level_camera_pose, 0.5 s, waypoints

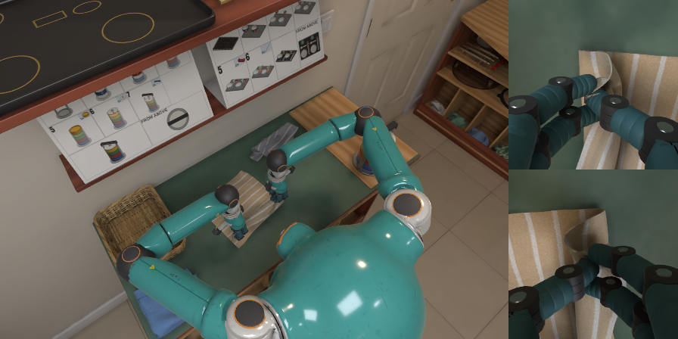R 50 1075 599, 0 100 0, 69 0 -73, 0, tips 0 -4 145, 12 4 148, -12 -6 143. L -87 1071 459, 6 100 -5, -69 8 71, 0, tips 0 3 146, 12 -5 147, -12 2 145. Base. Camera 1148, -2 83 56, 100 3 0
R513769400500600500569500427000t500500500i500500500m500500500 L478768365506600495431508571000t500500500i500500500m500500500 B500500500

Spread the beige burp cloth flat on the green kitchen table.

R517769395503600497569496428000t500529480i500472483m500484489 L483768359508599493431511571000t500470479i500525485m500521488
